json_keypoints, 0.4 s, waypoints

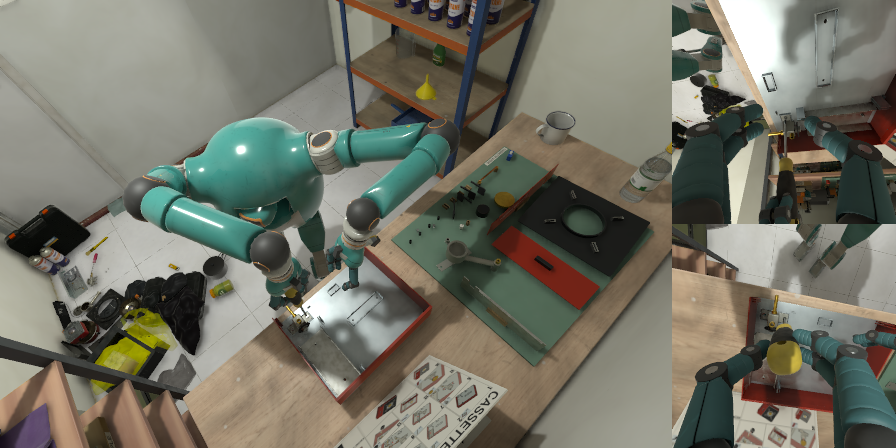R 472 72 203, -7 -6 -100, -70 72 0, 23, tips 0 -21 144, 12 17 146, -12 20 146. L 428 192 142, 11 -35 -93, 96 27 1, 46, tips 0 32 145, 12 -31 147, -12 -31 146. Base. Camera 820 223 972, -56 -1 -83, 17 98 -13
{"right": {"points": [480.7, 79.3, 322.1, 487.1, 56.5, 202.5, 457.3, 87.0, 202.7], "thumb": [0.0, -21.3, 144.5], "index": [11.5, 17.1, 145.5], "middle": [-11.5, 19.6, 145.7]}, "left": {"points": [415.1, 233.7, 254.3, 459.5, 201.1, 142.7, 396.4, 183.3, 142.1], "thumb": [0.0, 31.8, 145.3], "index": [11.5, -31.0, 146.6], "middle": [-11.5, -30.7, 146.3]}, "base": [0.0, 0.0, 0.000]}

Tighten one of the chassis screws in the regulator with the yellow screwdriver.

{"right": {"points": [475.7, 84.0, 324.6, 487.1, 71.4, 205.0, 458.6, 73.5, 205.5], "thumb": [0.0, 8.3, 131.1], "index": [11.5, -8.4, 133.6], "middle": [-11.5, -3.8, 135.8]}, "left": {"points": [415.0, 234.5, 253.6, 458.9, 200.8, 142.3, 396.6, 183.6, 141.7], "thumb": [0.0, 31.6, 145.2], "index": [11.5, -31.1, 146.6], "middle": [-11.5, -30.4, 146.2]}, "base": [0.4, 0.2, 0.000]}
